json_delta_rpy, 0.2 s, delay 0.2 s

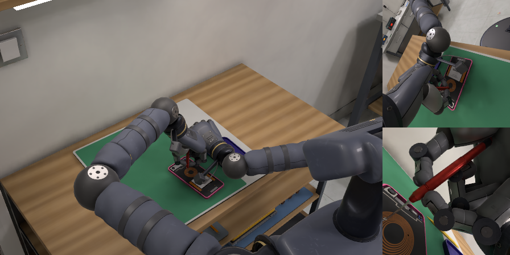R 681 37 835, 77 -5 -64, 62 31 72, 0, tips 35 65 102, 21 42 64, 5 40 64, -10 38 59, -22 38 55. L 557 107 844, 12 18 -98, 18 96 20, 0, tips 18 -36 106, 19 -57 108, 6 -45 63, -10 -43 56, -22 -42 51. Base. Camera -283 470 1796, 69 -31 -66, -39 -92 2

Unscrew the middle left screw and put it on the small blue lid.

{"left": {"position": {"x": -0.1, "y": 0.4, "z": 0.0}, "rotation": {"roll": -0.1, "pitch": 0.0, "yaw": 0.9}}}
